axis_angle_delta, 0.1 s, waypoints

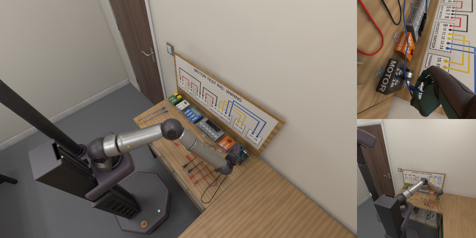R 701 -395 913, 71 -45 -54, 54 84 0, 2, tips 18 34 107, 19 57 109, 7 45 63, -10 43 56, -22 42 50. Base. Camera 174 -523 1862, 33 50 -80, 78 -62 -7

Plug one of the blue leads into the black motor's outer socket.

position: 0.1 0.2 -0.6; rotation: -0.47 -0.88 0.00 6.3; gripper: 0.0; thumb: 0.1 1.5 -0.8; index: 0.3 -1.4 -0.9; middle: 0.0 0.0 0.0; ring: 0.0 0.0 0.0; little: 0.0 0.0 0.0
base: 0.0 0.0 0.0
